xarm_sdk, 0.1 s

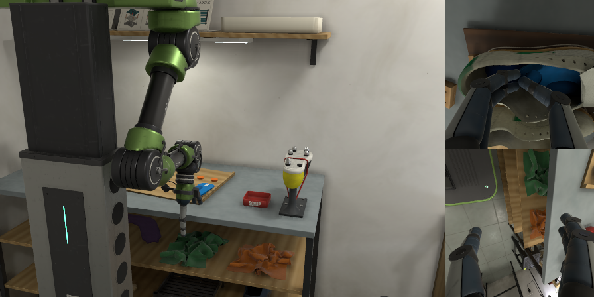R 181 -220 861, 37 0 -93, 93 0 37, 126, tips 0 -75 146, 12 74 147, -12 74 147. L 568 580 872, -7 1 -100, 99 14 -7, 0, tips 0 7 142, 12 -8 144, -12 -7 144. Base. Camera -1055 -687 1498, 92 26 -29, 28 -96 1
right.set_servo_cartesian([180.6, -219.8, 861.4, 158.1, 0.0, 89.9])
right.set_gripper_position(850)
right.move_thumb(0.0, -74.9, 145.6)
right.move_index(11.5, 73.7, 146.7)
right.move_middle(-11.5, 73.7, 146.7)
left.set_servo_cartesian([567.8, 580.5, 872.0, -176.0, -0.9, 98.2])
left.set_gripper_position(0)
left.move_thumb(0.0, 7.1, 141.5)
left.move_index(11.5, -7.6, 144.3)
left.move_middle(-11.5, -7.0, 143.8)
base.move(0.0, 0.0, 0.0)

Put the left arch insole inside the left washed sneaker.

right.set_servo_cartesian([180.8, -219.7, 861.3, 158.0, 0.0, 89.9])
right.move_thumb(0.0, -74.8, 145.6)
right.move_index(11.5, 73.6, 146.8)
right.move_middle(-11.5, 73.6, 146.8)
left.set_servo_cartesian([566.4, 580.7, 850.8, -183.5, -0.9, 98.8])
left.move_thumb(0.0, -9.0, 132.4)
left.move_index(11.5, 5.7, 137.9)
left.move_middle(-11.5, 5.2, 137.6)
base.move(0.1, 0.1, 0.0)
